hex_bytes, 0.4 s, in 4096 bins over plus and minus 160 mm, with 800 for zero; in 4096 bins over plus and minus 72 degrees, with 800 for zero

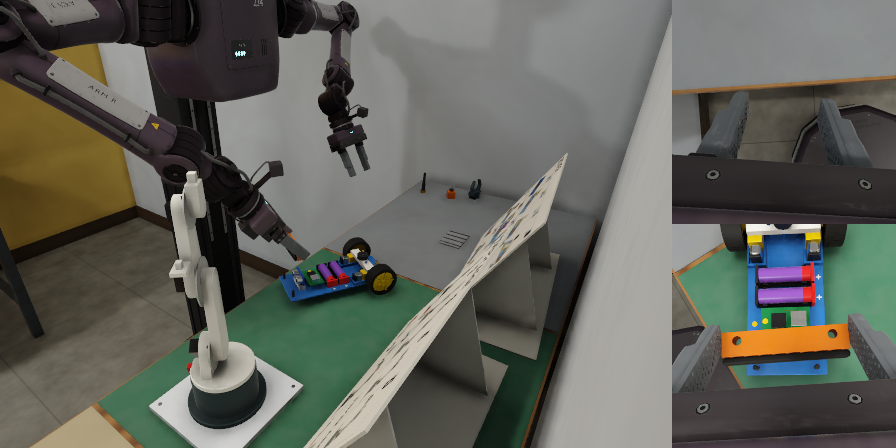R -87 414 736, 59 76 27, 42 0 -91, 95. L 68 401 1144, 37 89 -28, -69 6 -72, 53. Base. Camera 546, 0 45 89, 100 0 0

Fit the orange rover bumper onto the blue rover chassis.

7FC8047FF80080080037D80380580180080080085278E7C67BD
